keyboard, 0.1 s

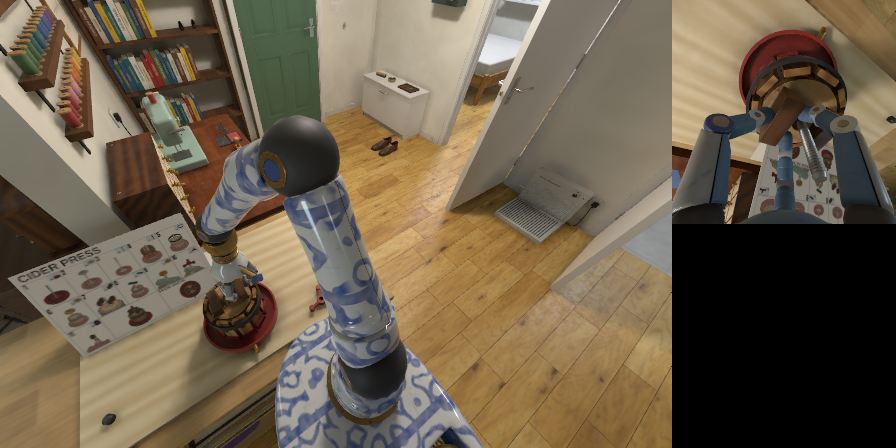R -280 656 333, -9 99 -6, -83 -11 -55, 31, tips 0 -22 145, 20 14 148, -19 14 148. Base. Camera 856, 0 75 66, 100 0 0

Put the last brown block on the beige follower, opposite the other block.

> a1 f3 x15
